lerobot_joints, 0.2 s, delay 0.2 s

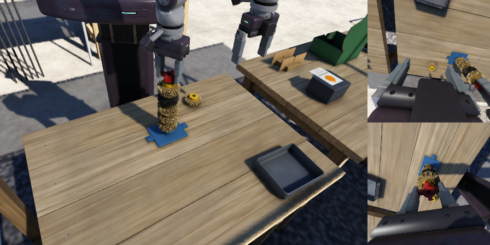R joints -57 40 25 76 0 39 -94, 308 198 1012, 0 0 -100, -48 -88 0, 49. L joints 51 13 29 113 0 25 -21, 263 437 1062, 0 1 -100, 48 -88 -1, 94. Torso joints 844. Base. Camera 900 192 1414, -70 7 -71, 3 100 7
{"right_j1.pos": -57.3, "right_j2.pos": 39.8, "right_j3.pos": 25.1, "right_j4.pos": 76.2, "right_j5.pos": 0.1, "right_j6.pos": 38.6, "right_j7.pos": -94.2, "right_grip.pos": 52, "left_j1.pos": 50.5, "left_j2.pos": 13.2, "left_j3.pos": 28.7, "left_j4.pos": 112.6, "left_j5.pos": -0.4, "left_j6.pos": 24.8, "left_j7.pos": -21.5, "left_grip.pos": 100, "t1.pos": 843.7, "forward.pos": 0.0, "left.pos": 0.0, "turn_left.pos": 0.0}

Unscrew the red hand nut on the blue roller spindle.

{"right_j1.pos": -57.4, "right_j2.pos": 39.9, "right_j3.pos": 25.1, "right_j4.pos": 76.1, "right_j5.pos": 0.1, "right_j6.pos": 38.6, "right_j7.pos": -93.9, "right_grip.pos": 70, "left_j1.pos": 50.6, "left_j2.pos": 13.2, "left_j3.pos": 28.7, "left_j4.pos": 112.6, "left_j5.pos": -0.4, "left_j6.pos": 24.9, "left_j7.pos": -21.5, "left_grip.pos": 100, "t1.pos": 843.6, "forward.pos": -0.2, "left.pos": 0.0, "turn_left.pos": 0.0}
